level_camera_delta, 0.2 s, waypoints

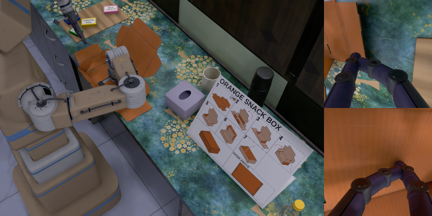R -219 1190 1032, -14 92 37, -58 -38 72, 0, tips 0 25 137, 0 33 157. L -407 1148 1297, 32 90 -31, -50 44 75, 0, tips 0 -22 138, 0 -34 158. Base. Camera 2006, 0 80 60, 100 0 0

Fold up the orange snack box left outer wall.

R500511497496500498500t500509493i500466494 L493514511495501496500t500490492i500507499 B500500500
